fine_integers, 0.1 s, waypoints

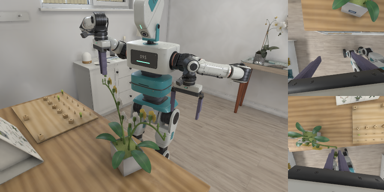R 438 -54 398, 1 2 -100, -40 -92 -3, 16. L 280 359 217, 0 0 -100, 0 -100 0, 128. Base. Camera 1100 652 713, -75 -50 -43, -57 82 2
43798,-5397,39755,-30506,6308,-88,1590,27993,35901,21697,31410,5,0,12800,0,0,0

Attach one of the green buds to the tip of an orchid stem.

44032,-5576,39663,-30511,6301,-94,0,28046,35817,21685,31410,5,-1,12800,-6,4,-3
